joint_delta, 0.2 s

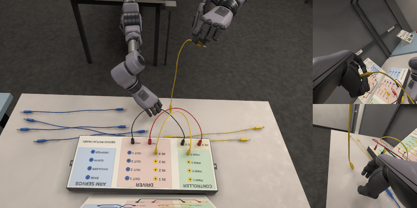R joints 66 -7 33 34 -79 -38, 701 -66 61, -20 21 -96, 66 75 3, 31, tips 15 24 124, 23 70 126, 5 70 125, -13 70 121, -33 71 109. L joints 68 -11 83 24 -87 -13, 712 66 410, 40 -35 -85, -69 49 -53, 0, tips 15 -35 108, 22 -55 110, 5 -45 63, -12 -43 56, -28 -40 50. Torso joints 354. Base. Camera 1288 -82 839, -61 3 -79, -1 100 4

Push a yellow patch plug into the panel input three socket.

R500500500500500500501t500500500i500499500m500499500r500499500l500500500 Lt505484492i499518486m500500500r500500500l500500500 B500500500
